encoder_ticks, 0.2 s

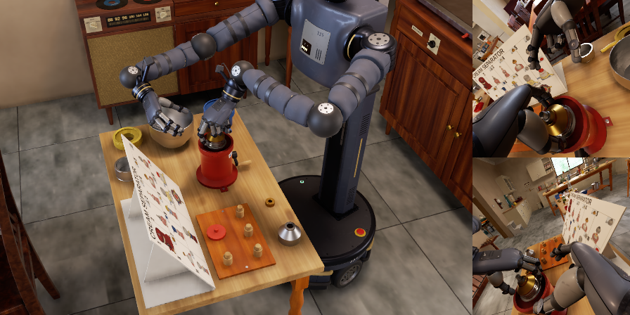R joints 66 14 -41 40 110 -89 -12, 610 -45 222, -66 56 -50, 65 76 0, 89, tips 15 -5 124, 23 99 125, 6 99 125, -10 40 66, -21 39 59. L joints 81 23 -86 107 47 -90 82, 530 23 172, -3 3 -100, -100 -1 3, 69, tips 15 -5 124, 24 -88 125, 6 -89 125, -10 -40 65, -21 -39 58. Torso joints 706. Base. Camera 1229 1145 1228, -43 -62 -66, -82 57 0
2802,2211,1577,2500,3294,1039,1906,89,15,-5,124,23,99,125,6,99,125,-10,40,66,-21,39,59,2969,2313,1068,3269,2584,1022,2986,69,15,-5,124,24,-88,125,6,-89,125,-10,-40,65,-21,-39,58,706,0,0,2048

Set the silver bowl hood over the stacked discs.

2801,2211,1577,2501,3294,1040,1907,88,15,-4,124,23,99,125,6,99,125,-10,40,66,-21,39,59,2981,2318,1081,3275,2600,1008,2983,69,15,-5,124,24,-88,125,6,-89,125,-10,-40,66,-21,-39,59,706,0,0,2048
